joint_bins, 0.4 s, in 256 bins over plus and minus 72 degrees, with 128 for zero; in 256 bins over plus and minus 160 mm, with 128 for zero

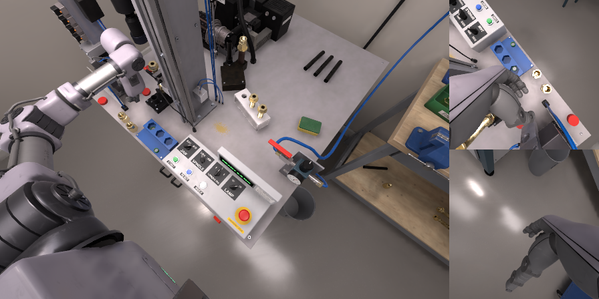R joints -29 11 63 0 -41 0, 8 -414 589, -67 -19 -71, 73 -5 -68, 96, tips 15 -12 123, 26 106 124, 5 106 125, -16 106 122, -40 102 103. L joints 0 66 95 60 -103 -91, 331 667 1027, -10 70 -71, 18 71 68, 40, tips 15 -19 124, 23 -74 125, 5 -75 125, -11 -40 66, -27 -38 59. Torso joints 547. Base. Head 40 68. Camera 204 36 1635, 29 24 -93, 64 -77 0

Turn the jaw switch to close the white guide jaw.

128 128 128 128 128 128 255 128 128 128 128 128 128 128 128 128 128 128 128 128 128 128 103 110 161 76 135 148 107 128 128 128 128 128 128 128 128 128 128 128 128 128 128 128 128 128 128 128 128 128
